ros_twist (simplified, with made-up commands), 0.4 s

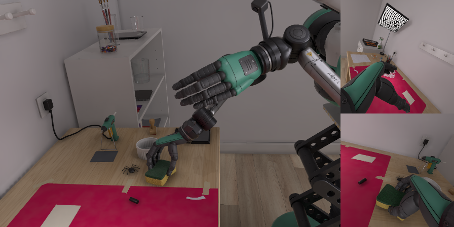R 644 152 777, 24 37 -90, 96 -24 15, 47, tips 16 14 125, 21 76 125, 4 75 126, -13 72 121, -28 72 109. L 504 363 1140, 87 -21 -44, -30 -94 -14, 96, tips 15 12 123, 21 -106 124, 4 -106 125, -13 -107 122, -28 -104 102. Camera 444 953 1341, 17 -90 -41, -99 -15 -8

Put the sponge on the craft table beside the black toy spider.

right_twist: {linear: {x: -0.008, y: 0.001, z: 0.000}, angular: {x: 0.00, y: 0.00, z: 0.00}}
right_gripper: {position: 0.062}
right_thumb: {thumb_x: 0.000, thumb_y: -0.041, thumb_z: 0.001}
right_index: {index_x: 0.000, index_y: 0.038, index_z: 0.002}
right_middle: {middle_x: 0.000, middle_y: 0.041, middle_z: 0.001}
right_ring: {ring_x: 0.000, ring_y: 0.048, ring_z: 0.003}
right_little: {little_x: 0.000, little_y: 0.040, little_z: 0.000}
left_twist: {linear: {x: 0.000, y: 0.000, z: 0.000}, angular: {x: 0.00, y: 0.00, z: 0.00}}
left_gripper: {position: 0.096}
left_thumb: {thumb_x: 0.000, thumb_y: 0.000, thumb_z: 0.000}
left_index: {index_x: 0.000, index_y: 0.000, index_z: 0.000}
left_middle: {middle_x: 0.000, middle_y: 0.000, middle_z: 0.000}
left_ring: {ring_x: 0.000, ring_y: 0.000, ring_z: 0.000}
left_little: {little_x: 0.000, little_y: 0.000, little_z: 0.000}
